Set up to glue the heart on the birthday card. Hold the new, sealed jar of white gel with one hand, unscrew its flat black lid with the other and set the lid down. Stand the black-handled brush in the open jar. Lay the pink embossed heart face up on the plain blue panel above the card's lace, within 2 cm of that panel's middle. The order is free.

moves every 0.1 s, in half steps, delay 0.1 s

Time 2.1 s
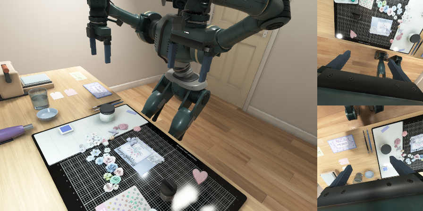C531 R441569449500600500567500426110e424526520 L521552382500600500434500575110e588508415

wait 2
L503500497501500502500
L509500495499502504500
L514500491498502507500
L519498487500502511500
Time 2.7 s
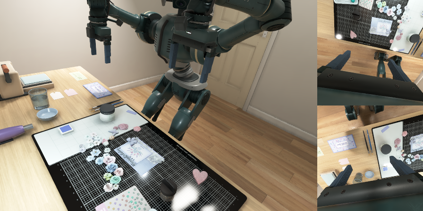C531 R441569449500600500567500426110e424526520 L522552381497600499434499576110e590510415

L523500486498504513500e534518505
L524502485497506516500e541522507
L524504485498506518500e544534504
L525508481497508522500e547544502
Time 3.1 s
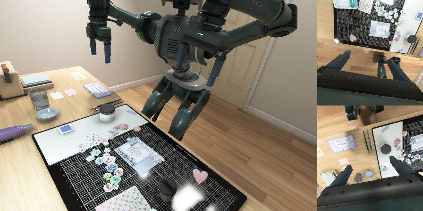C531 R441569449500600499567500426110e424525520 L527553378486599498438492578110e599516416

L523512481496510525500e547554502
L519514483497514527500e545562501
L512518485495516529500e540572499
L500522487494518532500e535578498
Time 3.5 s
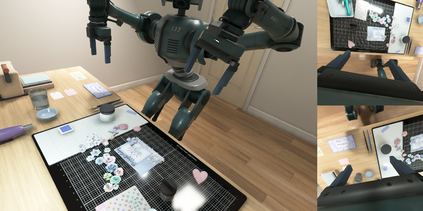C531 R441569449500600500567500426110e424526520 L532555374466594498448483584110e608529416

L487524492491522535500e525588493
L473524497489526536500e511594488
L458526502488528534500
L443528507488532532500e483592481
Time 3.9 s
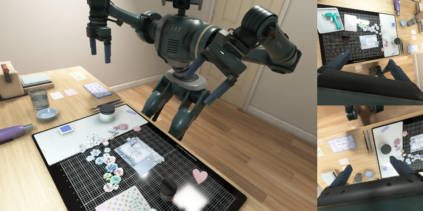C531 R441569449500600500567500426110e424526520 L526561373442582501470478593110e611549414

L433530513489536529500e467586478
L421534523488540525500e453578474
L414542532488544519500e442570474
L411546542487546511500e431556471
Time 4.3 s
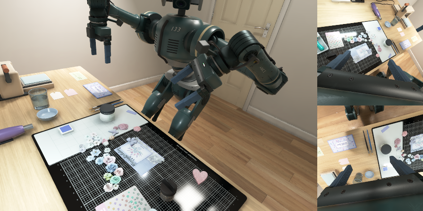C531 R441569449500600500567500426110e424526520 L510568378430570513502484599110e602566409

L409548549487550505500e426540471
L412548556485552501500e422528472
L414544562483552500500e421516475
L419538564480552497500e422504476
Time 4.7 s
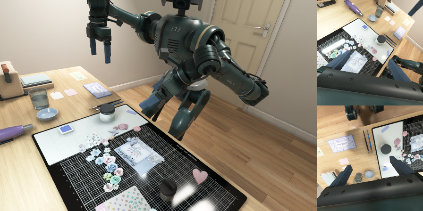C531 R441569449500600500567500426110e424525520 L491578389437572531539494592110e585573403

L422532568477554495500e418494478
L426528568477554495500e417484480
L436524567475554494500e423476485
L444520564472552493500e421468487
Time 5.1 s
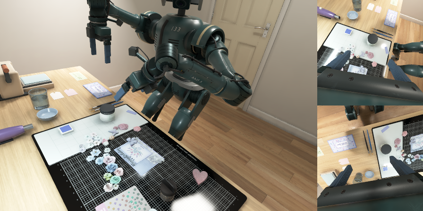C531 R441569449500600500567500426110e424525520 L476585404455580540573507568110e567570399

L452518557470550493500e427464492
L458516551470548492500e428458495
L466514544469546490500e436454499
L474510535469544490500e439450502
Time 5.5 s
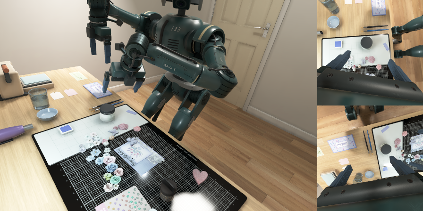C531 R441569449500600500567500426110e424525520 L467588415474591533592513536110e552561398

L479508524471540489500e449452505
L483506517473534488500e454456508
Re500500500 L488504513473530490500e459456510
L492504507475528490500e465460510
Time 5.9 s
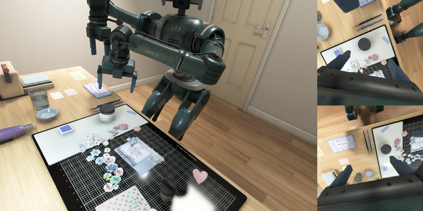C531 R441569449500600500567500426110e424525520 L463590420489598518599510507110e542551400

L494502502478524491500e470462511
L497498497482520491500
L499498496485516493500e480472509
L499498496487512494500
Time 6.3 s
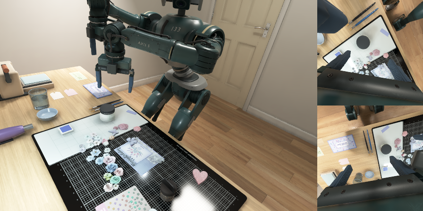C531 R441569449500600500567500426110e424526520 L462590419497600505599503490110e536544402

L499498498490508495500e487480507
L499498498492506496500
hold
hold
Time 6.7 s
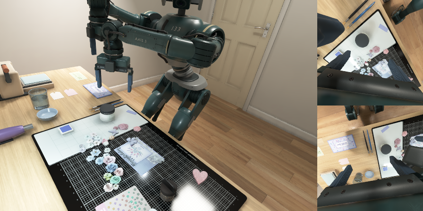C531 R441569449500600500567500426110e424525520 L462590419500600500599500485110e534541403

R500502500498502501500
R499508498495512504500 L498502501500506500500
R499516496488528508500 L497504503500516500495
R500524494479544512500 L493506505500524500500
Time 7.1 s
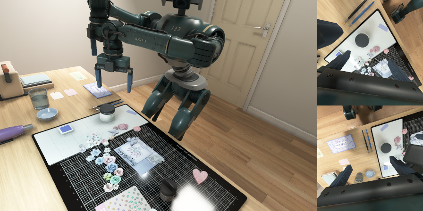C531 R441571448496600496560499420110e423525522 L461590419500600500598500480106e534542403

R499532492469556513496 L491508505500532500496
R501534491460560508500 L489508506502534499500
R500534489456560501495 L489508506502534499496
R500532489455558492500 L491508505500534500500e491500503
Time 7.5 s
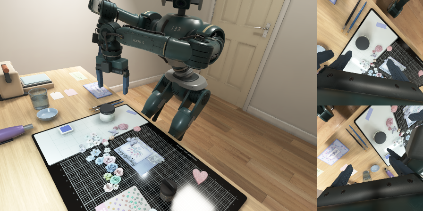C531 R441578446484595473523477405104e419526529 L459592420500600500591500458098e532543404

R503534490454556484500 L491508505500536500497e493496505
R502530489454552478500 L492506507500536500500
R505532490453548470497 L491506505500534500497
R507528489453544463500 L491506505500534500500
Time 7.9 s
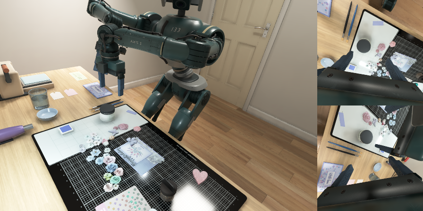C531 R442585444483584449482446418101e415533536 L458593422500600500577500436092e530543405

R507530491453542457500 L492510507500534500497
R507528491458538451500 L489510506500534500500
R508528493461532448497 L489508506500534500497
R508530493463528443500e487582547 L491508505500534500500e494506502
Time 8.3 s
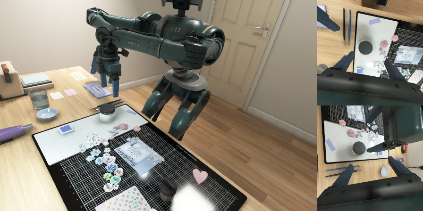C531 R444591442492568427442438448098e410548545 L456595423500600500558500418086e528545405

R508532493466524440500e494586549 L491508505500534500496e491504503
R510534492471520434500e502590548 L491508505500534500500e493502505
R511538494474516433497e509590544 L491508505500534500497e492502503
R511546494478512431500e516588539 L491506505500534500500
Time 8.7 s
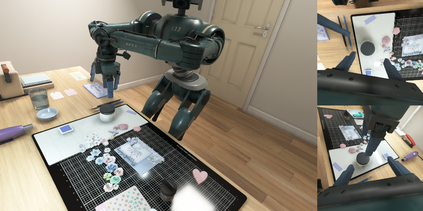C531 R446598441508550414411464471095e410567555 L454597424500600500535500406079e526545406

R512556492481508434500e521584531 L491506505500534500500
R509570490486506448500e525574517 L491508505500530500500
R509576488492502465500e525562504 L493506505500526500497
R507566491496500482500e520546497 L495506504500520500500
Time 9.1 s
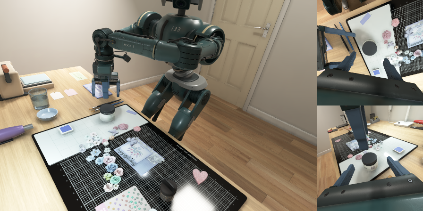C531 R448612439521535409403498477095e415583559 L452598425500600500513500401076e524546407

R504546492e515534495 L496504501500514500500
R501526497e509520497 L498502501500508500500
Re504506499
hold
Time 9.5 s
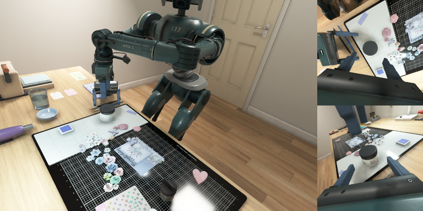C531 R449618438522534408403500477095e417587559 L451598425500600500506500400076e524546407

hold
R504502488 L500512500
R508502474 L502522499
R513510457 L502536499
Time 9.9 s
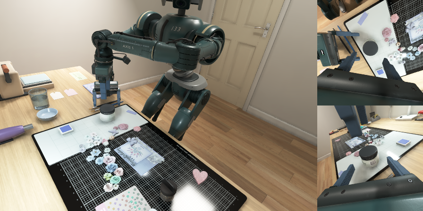C531 R449619435522534409403500477095e417588556 L452601425500600500506500400076e524548407

R514518450 L502544499
R515524452 L502546499
R511522458 L502540499
R508516468 L502530499
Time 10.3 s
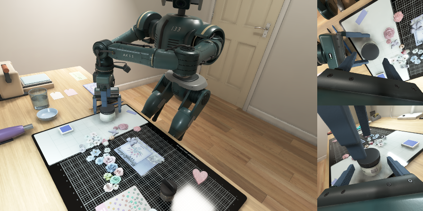C531 R452623425522534409403500476095e421592546 L452610425500600500506500400076e524552407

R505512479 L502520499
R503506490 L500510500
L500504500
hold
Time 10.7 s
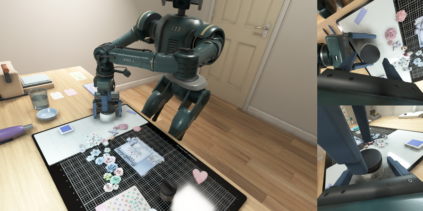C531 R452625422522534409403500477095e422593543 L452613425500600500506500400076e524554407

R500500500502500499460
R500500500502500499460
R500500500500500500460
R500500500500500500460
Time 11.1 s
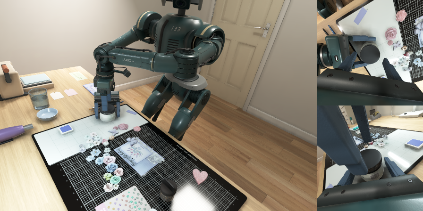C531 R453625422522534409403500477072e422592543 L452613425500600500506500400076e524554407

R500498500500500500460
R500498500500500500490
R500498500500500500490
R500500500500500500490
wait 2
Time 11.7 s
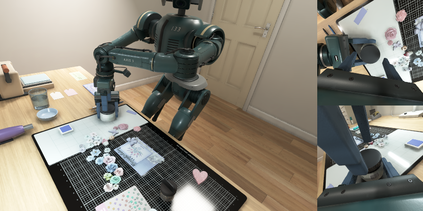C531 R453625422522535409403500477065e422592543 L452613425500600500506500400076e524554407

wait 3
L502512499
L502522499
L500526500
L500522500
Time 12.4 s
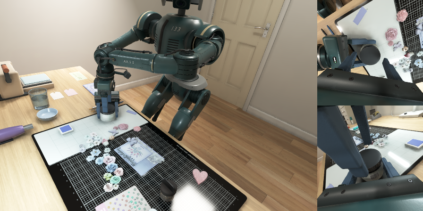C531 R453625422522535409403500477065e422592543 L452616425500600500506500400076e524556407

L500516500
hold
hold
L500498500500500500460
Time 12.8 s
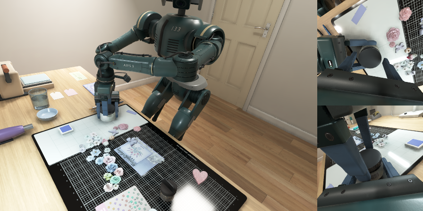C531 R453625422522535409403500477065e422592543 L452618425500600500506500400076e524557407

L500498500500500500460
L500498500500500500460
L500500500500500500460
L500500500500498500490
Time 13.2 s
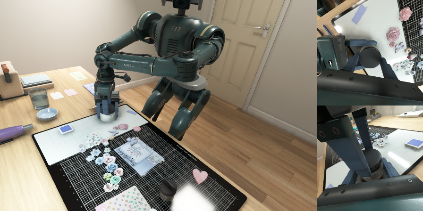C531 R453625422522535409403500477065e422592543 L452618425500600500506500400061e524557407

L500500500500486500490
L500500500500472500490e502496499
L497500499501450502500
L499500496501426502500
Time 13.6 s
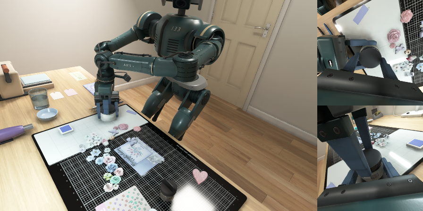C531 R453625423526534410404501472065e419587542 L453618426500600500514500401060e524556407

L499500496500400500500
L501500496498388501500e500498500
L499500498498410501500
L501500502498444501500
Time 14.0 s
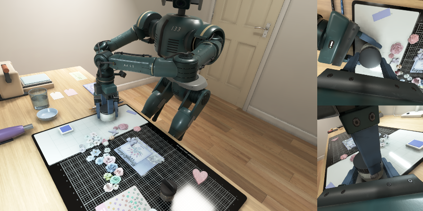C531 R453625422523534409403500476065e422592543 L452618425500600501571500430060e525557407

L498500501498460501500
L498500501498464501500
L500500500498464501500
L500500500498460501500
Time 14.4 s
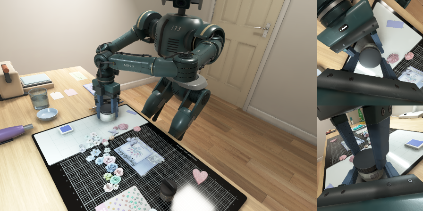C531 R452625422522534409403500477065e422592543 L452618425500600500589500455060e525557407

L500500500498436501500e502496499
L498500501498410501500
L498500501498394501500
L500500500498390501500e502500499
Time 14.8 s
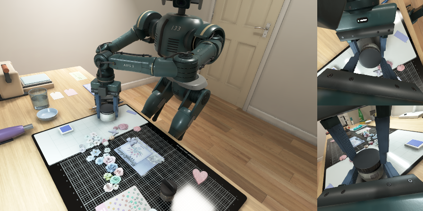C531 R452625422522534408403500477065e422592543 L452618425501600501600499506060e525558407

L500500500498392501500
L500500500498392501500
L498500501496390501500e502500499
L498500501496390501500
